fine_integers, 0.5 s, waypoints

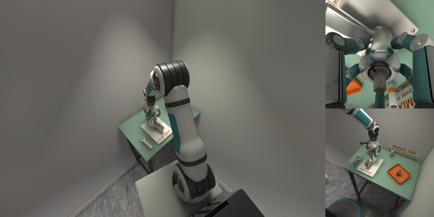R 586 -38 144, 0 0 -100, 100 3 0, 70, tips 0 -43 146, 40 -14 146, 25 35 146, -25 35 146, -40 -13 146. Base. Head -26 47. Camera 15 152 887, 61 -30 -74, -44 -90 0
58630,-3773,14368,-21838,-22539,34,6954,0,-4281,14576,4046,-1377,14605,2543,3479,14613,-2454,3459,14586,-4005,-1285,14579,0,0,0,-4584,8253

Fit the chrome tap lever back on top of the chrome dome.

58304,-3398,22315,-21546,-22836,34,7403,0,-4581,14676,4348,-1414,14614,2643,3679,14713,-2654,3659,14686,-4305,-1385,14679,-6,7,0,-4577,8251
